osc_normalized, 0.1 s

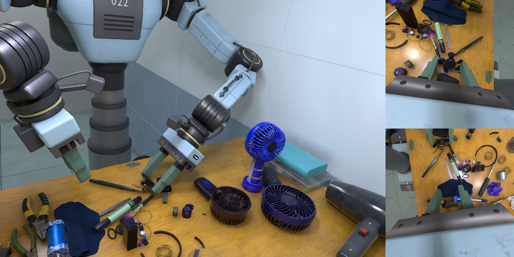R 467 -202 128, -5 34 -94, 98 17 1, 40. L 439 -39 32, 0 -70 -72, -100 0 0, 53. Camera 885 -271 405, -73 54 -42, 55 83 12

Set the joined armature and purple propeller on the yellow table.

[0.000, 0.000, 0.000, 0.000, 0.000, 0.000, 0.27, 0.000, 0.000, -0.017, 0.000, 0.000, 0.000, 0.21]
